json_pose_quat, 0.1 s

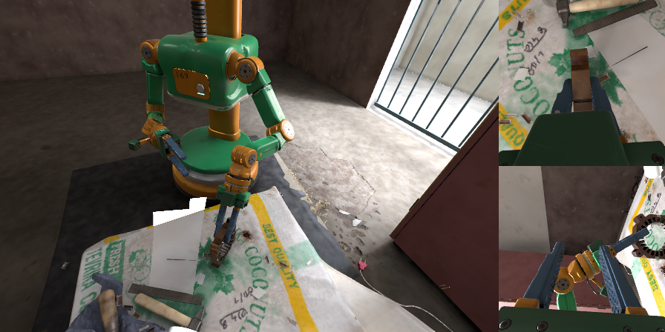R 381 123 255, 50 87 0, 0 1 -100, 46. L 448 273 104, 57 -1 -82, -4 -100 -2, 22. Camera 753 448 661, -71 -26 -65, -38 92 5
{"right": {"position": [0.381, 0.123, 0.255], "rotation": [0.685, -0.682, 0.183, -0.180], "gripper": 0.046}, "left": {"position": [0.448, 0.273, 0.104], "rotation": [0.003, -0.954, 0.023, -0.298], "gripper": 0.022}}

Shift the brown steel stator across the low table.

{"right": {"position": [0.380, 0.123, 0.255]}, "left": {"position": [0.447, 0.273, 0.102], "rotation": [0.001, -0.954, 0.023, -0.298], "gripper": 0.000}}
